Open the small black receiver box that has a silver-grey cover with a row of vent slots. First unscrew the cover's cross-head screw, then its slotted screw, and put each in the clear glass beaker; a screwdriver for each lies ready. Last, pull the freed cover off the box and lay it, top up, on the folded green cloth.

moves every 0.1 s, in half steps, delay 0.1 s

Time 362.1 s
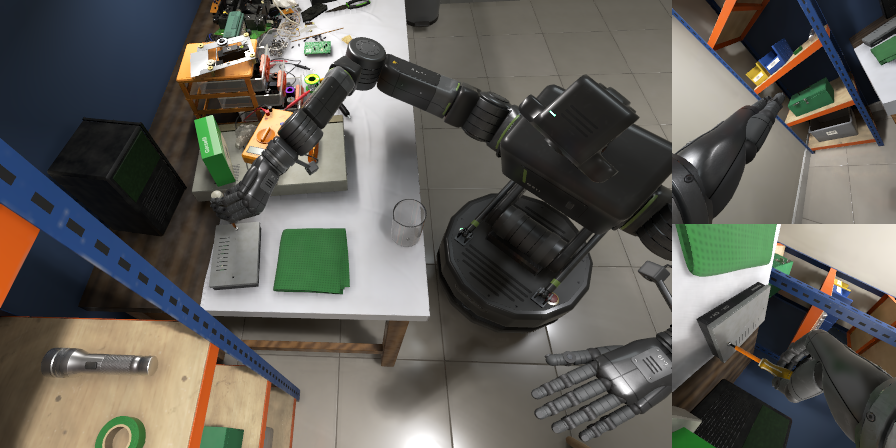C559 R430661364406534500504512401013t516531624i520559625m504560624r488558621l473558610e507650458 L579663275461591484584542534030t556396575i527356597m505346601r482355598l461379588e689660272

R501496489500560500500
R498496490499562502500e490466412
R497496492499560502500
R496496494499560502500
R494498493500562500500
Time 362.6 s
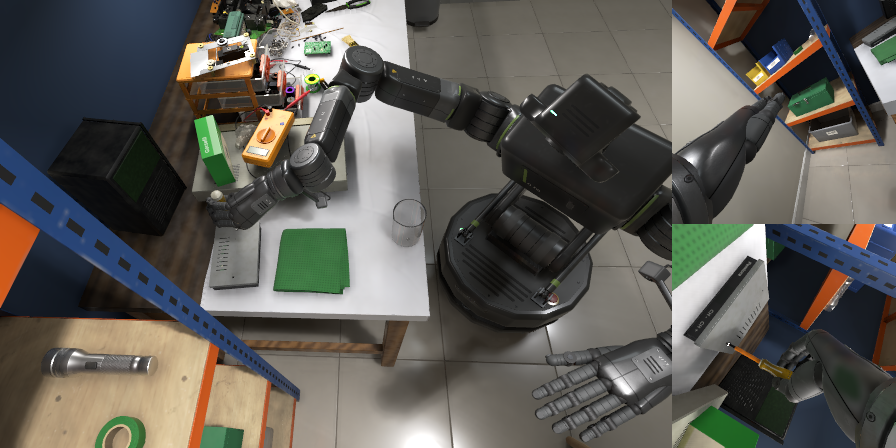C559 R429661364417534545456512411013t516531624i520559625m504560624r488558621l473558610e504643440 L579663275461591484584542534030t556396575i527356597m505346601r482355598l461379588e689660272

R494500493502562501500
R494498493502562501500
R494498495500560500500
R494498495500554500500
R495498498500548500500
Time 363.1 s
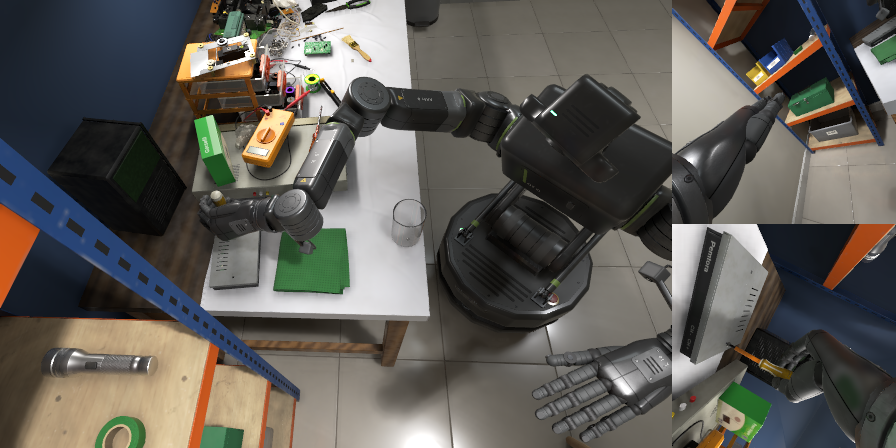C559 R428661363451534580418512444013t516531624i520559625m504560624r488558621l473558610e505642412 L579663275461591484584542534030t556396575i527356597m505346601r482355598l461379588e689660272

R496498500500540500500t504542478i500471484
R497498501499530502500
R499500502501518503500
R501502503
R500504504500496500500
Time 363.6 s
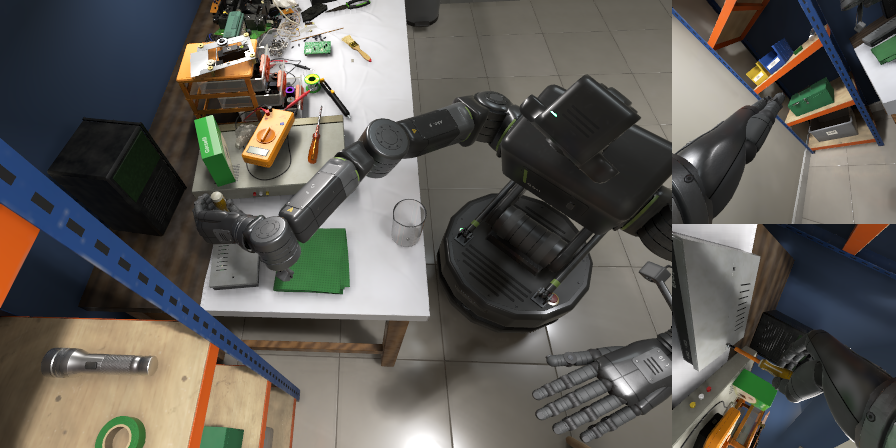C559 R428661363474533591406511469013t516531624i520559625m504560624r488557621l473558610e513648388 L579663275461591484584542534030t556396575i527356597m505346601r482355598l461379588e689660272

R502502505500482500500e476478553
R506502507500472500500
R507502508500466500500
R508502506498458499500
R507502508498448499500
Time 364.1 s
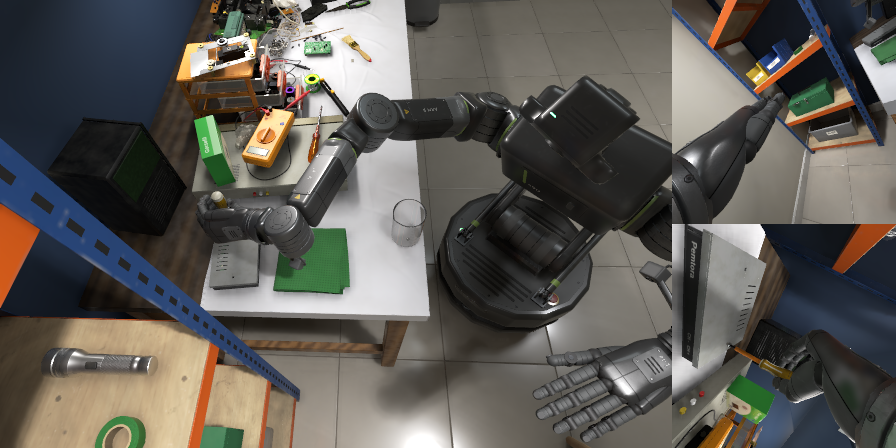C559 R429661363457532584413511451013t515531624i520559625m504560624r488558621l473558610e508643401 L579663275461591484584542534030t556396575i527356597m505346601r482355598l461379588e689660272

R509502509499444497500
R508502510499442497500
R507502508501442498500
R505502509500440500500e496514606
R505502509498440499500e502516602
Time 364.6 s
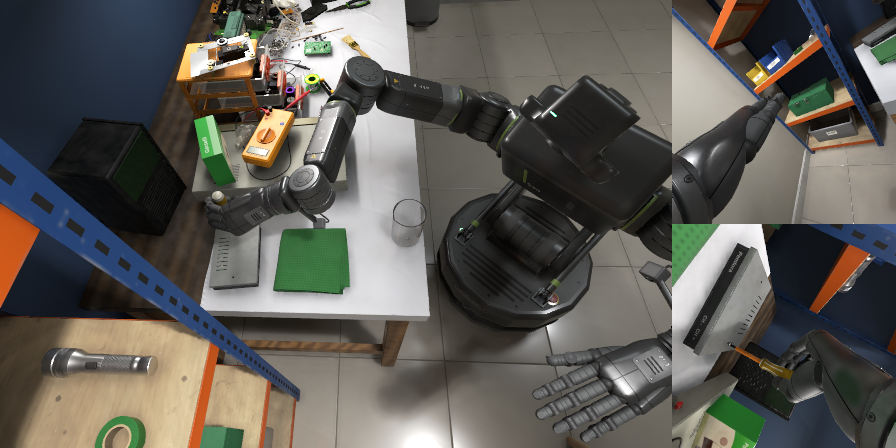C559 R429661363424533556444512418013t516532624i520560625m504560625r488558622l473558610e503642428 L579663275461591484584542534030t556396575i527356597m505346601r482355598l461379588e689660272

R504502511499440497500
R504502511499438497500
R503502512500438500500
R500502513500438500500
R499502513500442500500
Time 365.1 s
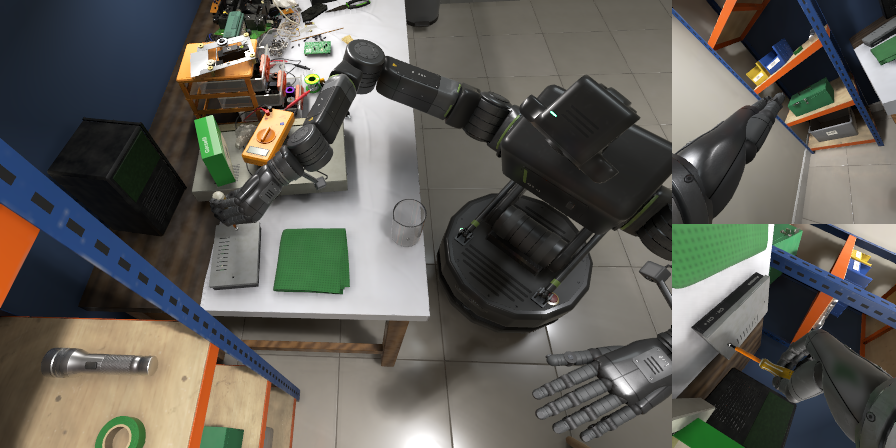C559 R430661364407533513490512401013t516532624i520560625m504560625r488558622l473558610e505647451 L579663275461591484584542534030t556396575i527356597m505346601r482355598l461379588e689660272

R498502510498460499500t504540480i500470484r501494497
R498502505498480499500
hold
hold
R499502502
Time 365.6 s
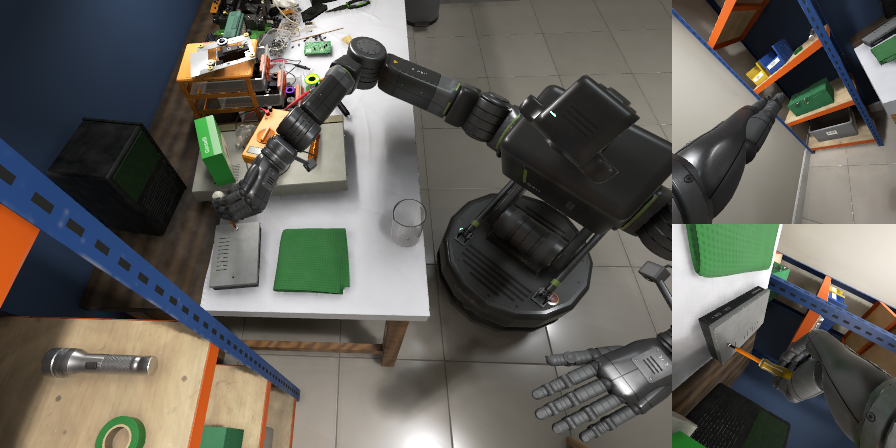C559 R430661364406533492512511401013t516532624i520560625m504560625r488558621l473558610e507651460 L579663275461591484584542534030t556396575i527356597m505346601r482355598l461379588e689660272

R499500502
R499494502
R501482498502498501500
R504464495505496502500
R516454483513492506500t503541479r500496499e495486478
R537464462531482510500e492480464
R553484445545476512500
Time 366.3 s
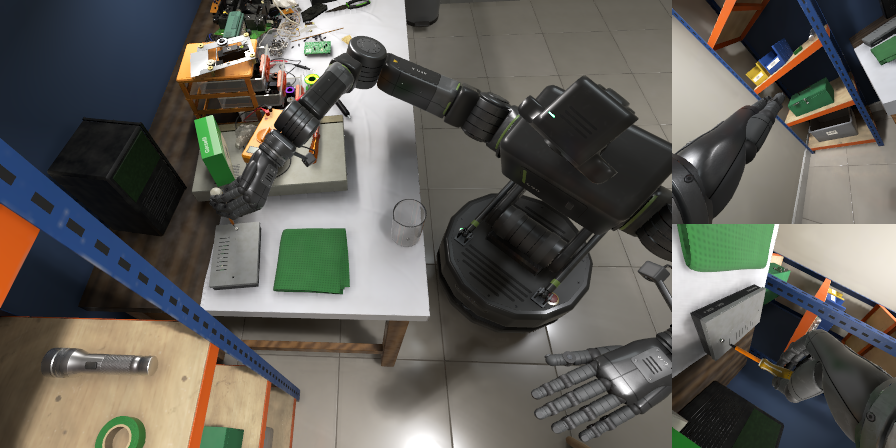C559 R431656363406533491515516402013t516531624i520559625m504560624r488558621l473558610e507649458 L579663275461591484584542534030t556396575i527356597m505346601r482355598l461379588e689660272

R561496438551472512500r501494498
R567498440551470512500e492476441
R569504446551468512500
R568510452550466510500
R569512455550464510500
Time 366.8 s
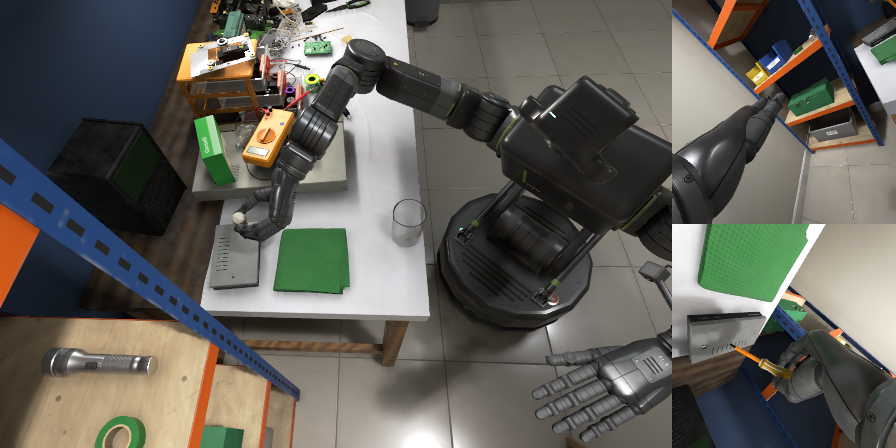C559 R445655348406529481532555423013t516531624i520559625m504560624r488558621l473558610e505643446 L579663275461591484584542534030t556396575i527356597m505346601r482355598l461379588e689660272

R572512458549464509500
R570514462549464509500
R570514468547462508500e508472449
R572514471548460506500e510472450
R573510474546460505500e512474450
